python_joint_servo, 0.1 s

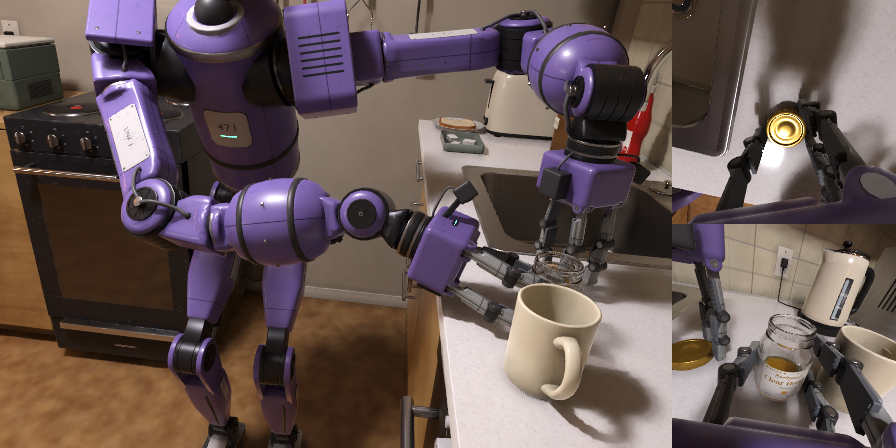R joints 88 -8 -56 71 -159 29 22, 485 539 46, 29 93 -23, 96 -29 1, 67. L joints -45 86 68 101 -82 84 118, 357 596 27, 0 0 -100, 87 49 0, 52. Torso joints 372. Camera 1029 332 366, -90 -10 -42, -13 99 5
right.servo_j([1.539, -0.147, -0.970, 1.247, -2.781, 0.511, 0.377])
right.gripper.move(0.067)
left.servo_j([-0.781, 1.495, 1.184, 1.768, -1.433, 1.461, 2.057])
left.gripper.move(0.052)
torso.move(0.372)

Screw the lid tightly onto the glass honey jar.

right.gripper.move(0.055)
left.gripper.move(0.042)
